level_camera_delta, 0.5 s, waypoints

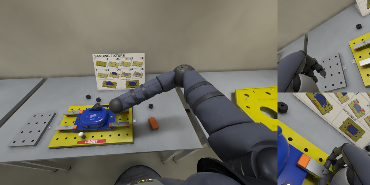R -122 544 355, -2 100 -1, -6 1 100, 10, tips 17 29 107, 18 64 108, 6 45 63, -10 43 56, -22 42 51. L -529 297 110, 0 100 0, 32 0 -95, 20, tips 15 -23 124, 15 -71 125, 6 -43 74, -10 -40 66, -21 -39 60. Base. Head -14 46. Camera 600, 0 72 69, 100 0 0

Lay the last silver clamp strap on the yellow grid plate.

R500506499500500500490t501510496i501490495m500499501r500500500l500500500 L500500500500500500499t500500500i500500500m500500500r500500500l500500500 B500500500 E501500
